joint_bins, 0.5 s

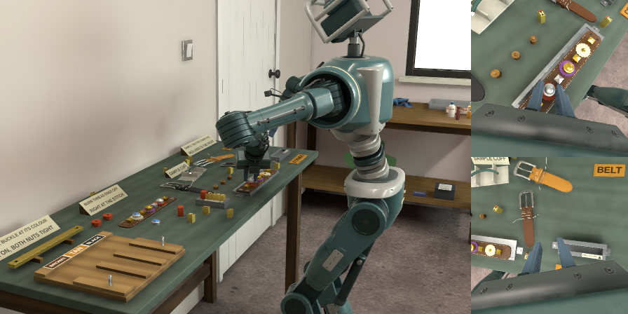R joints 95 78 -107 135 -114 61 44, 391 -258 123, 40 15 -91, 33 -94 -2, 30. L joints 74 56 -108 134 -139 44 33, 340 87 45, 29 -50 -81, -87 -49 -1, 23. Torso joints 404. Base. Camera -356 1813 632, 39 -88 -27, -92 -40 0

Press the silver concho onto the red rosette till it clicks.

128 128 128 128 128 128 128 70 122 128 127 126 121 127 130 0 128 128 128 128
